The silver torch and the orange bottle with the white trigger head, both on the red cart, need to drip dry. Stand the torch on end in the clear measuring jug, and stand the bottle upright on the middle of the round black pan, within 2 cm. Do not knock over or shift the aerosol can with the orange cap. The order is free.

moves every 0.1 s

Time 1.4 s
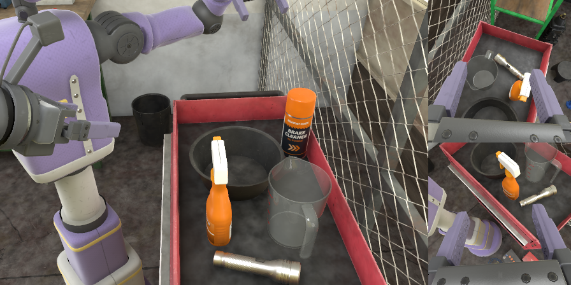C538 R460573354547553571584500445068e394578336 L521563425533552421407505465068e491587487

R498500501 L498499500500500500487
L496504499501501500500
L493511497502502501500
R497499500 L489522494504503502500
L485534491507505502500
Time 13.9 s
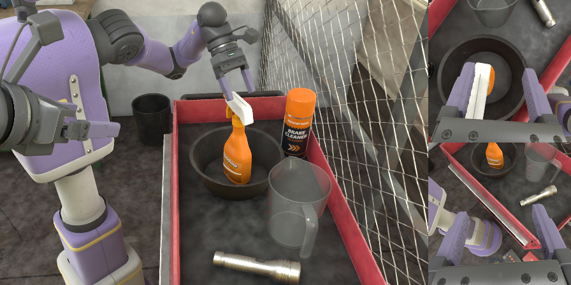C538 R460572354546553571584500445068e394578337 L513616439537578449419501441051e468620491

L502501451497492498500
L502502450497492498500
L500505450497492499500
L498508451498492499500
L496511460499492500500
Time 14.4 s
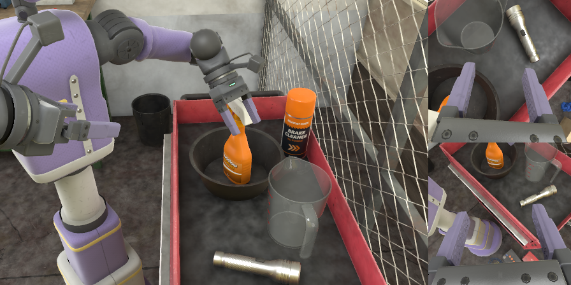C538 R460572354547553571584500445068e394578336 L515620412546575454429500430051e485608486

L496513472499493501500e526472482
L496513480499493501500e515503475
L494514479500493501500
L490523474501491502500
L487532470502488504500
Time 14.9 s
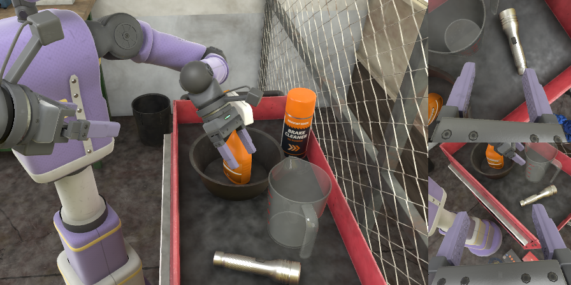C538 R460572354547553571584500445068e394578336 L512630398551577462442499419051e494611471

L483538471503486505500
L481540475504486505500e493523458
L481541479504486506500e497510465
L482542481503486506500e497505468
L485545484503488507500e497503472
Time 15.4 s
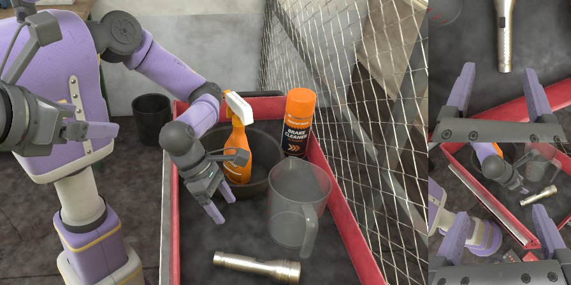C538 R460572353547553571584500445068e394578336 L504653384550584481465500406051e491622449

L489547488503491508500e497502477
L494544492502493508500e498500483
L497537496501495507500e499499488
L498527499501497505500e498501492
L498518501501499503500
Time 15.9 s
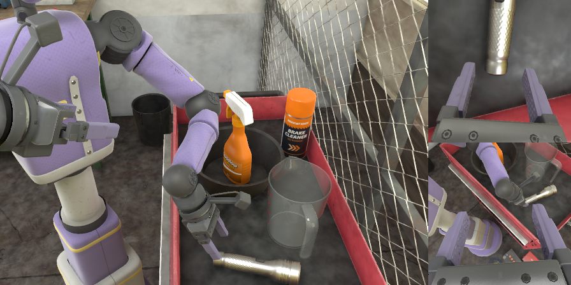C538 R460572353547553571584500445068e394578336 L502673380542590489475500403051e490623441

L498508502500500502500
hold
hold
hold
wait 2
L500500502
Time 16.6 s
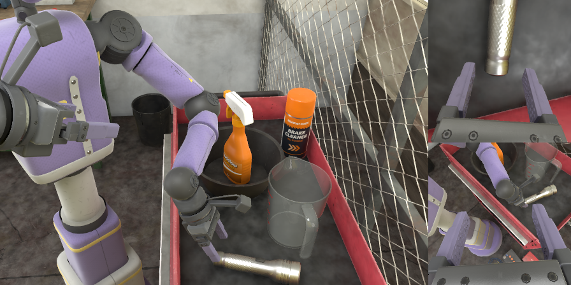C538 R460572353546553571584500445068e394578336 L501674380541591489474500403051e490623441

hold
L500499501
L500499501
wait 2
L500504501
L500512501
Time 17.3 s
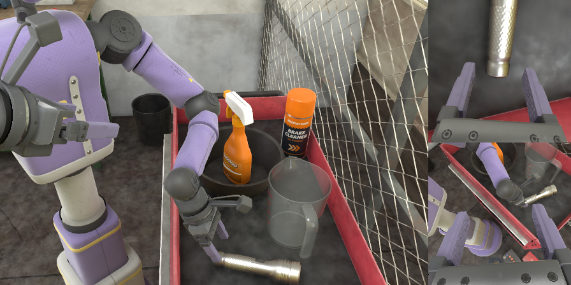C538 R460572353547553571584500445068e394578336 L502675380541591489475500403051e489623441

L501518500
L502520500500499500500
L501518500
L501515501
L500512501e499499493
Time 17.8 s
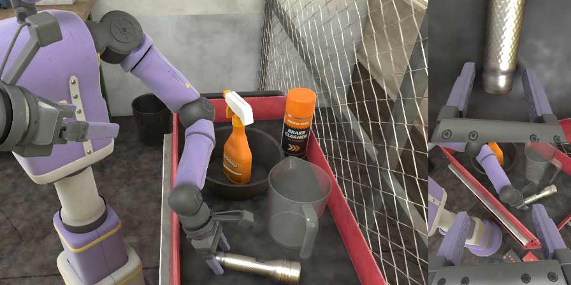C538 R460572353547553571584500445068e394578336 L503684380541591490475500403051e486626439

L500510501e500497492
L501507501e500499494
hold
hold
hold
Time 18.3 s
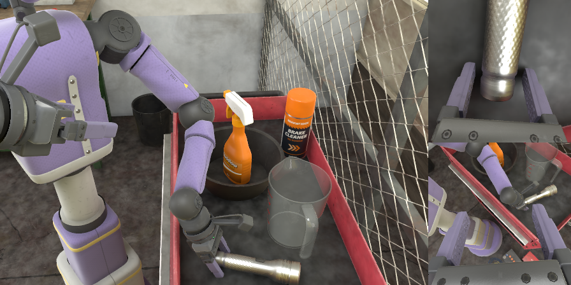C538 R459572353547553571584500445068e394578337 L503687380541590489475500403051e487625438

L500504501
L500501501
L500498501500500500497
hold
L499498502500500500497
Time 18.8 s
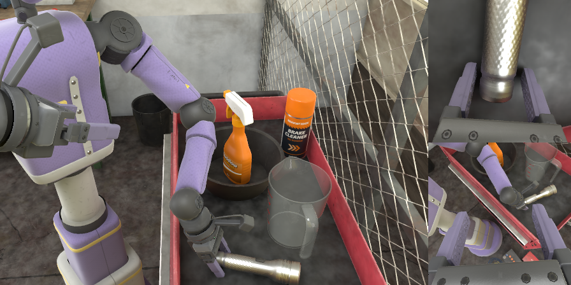C538 R460573353546553571584500445068e394578337 L504687379541591489475500403048e487625438

hold
L499498502500500500497
hold
L499499501500500500497
L499499501
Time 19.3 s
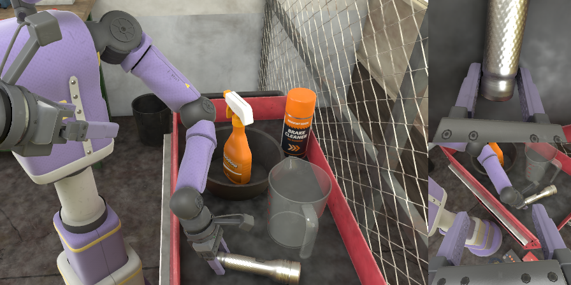C538 R460572353547553571584500445068e394578336 L503687380541591490475500403039e487625438

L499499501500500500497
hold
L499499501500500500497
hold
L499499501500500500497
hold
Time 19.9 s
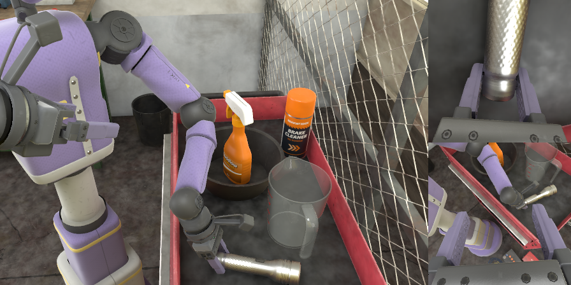C538 R460572353546553571584500445068e394578336 L503687380541591490475500403034e487625438

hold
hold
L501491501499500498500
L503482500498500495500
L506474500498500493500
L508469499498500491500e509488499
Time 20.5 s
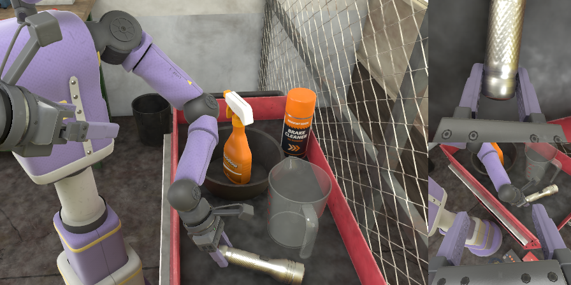C538 R460572353546553571584500445068e394578336 L505679379548587488475500403034e489623439

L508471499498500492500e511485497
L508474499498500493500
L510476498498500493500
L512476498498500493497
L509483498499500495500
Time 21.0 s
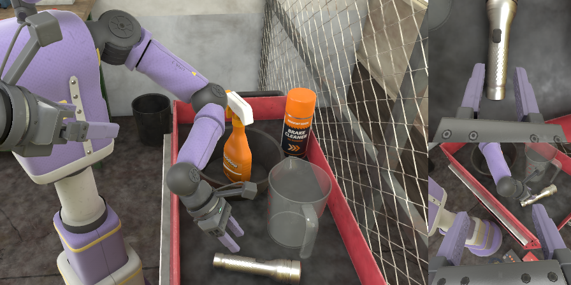C538 R460572353546553571584500445068e394578336 L511665378559579485475500403031e494617440

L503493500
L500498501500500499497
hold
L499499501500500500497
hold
